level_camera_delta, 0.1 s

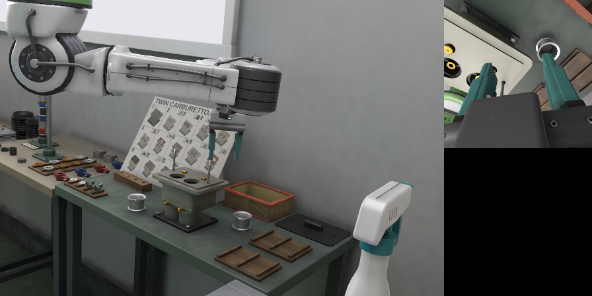R 32 318 1201, -1 100 -1, 100 1 6, 58. Base. Camera 1306, 2 24 97, 100 -8 0

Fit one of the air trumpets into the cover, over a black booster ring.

R535516477501465499500 B500500500
